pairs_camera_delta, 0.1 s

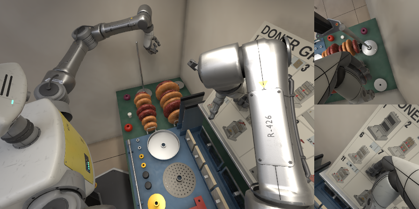R 223 9 495, 4 66 75, 88 -38 28, 104, tips 9 -10 133, 25 112 135, 7 113 135, -11 113 131. L -2 -378 990, 63 9 77, 51 -80 -32, 23, tips 15 -31 134, 26 -70 135, 7 -70 135, -11 -43 71. Base. Camera 899, -4 -66 -75

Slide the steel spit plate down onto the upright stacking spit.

R: position x=+0 y=+0 z=+1 rotation rx=+0.1 ry=-0.1 rz=+0.0 thumb thumb_x=+0 thumb_y=+0 thumb_z=+0 middle middle_x=+0 middle_y=+0 middle_z=+0 ring ring_x=-1 ring_y=+4 ring_z=-2 | L: position x=+0 y=+0 z=+1 grip=+1 thumb thumb_x=+0 thumb_y=+1 thumb_z=+0 middle middle_x=+0 middle_y=+1 middle_z=-1 ring ring_x=+0 ring_y=+0 ring_z=+0 | base forward=+0 left=+4 turn_left=-1.9
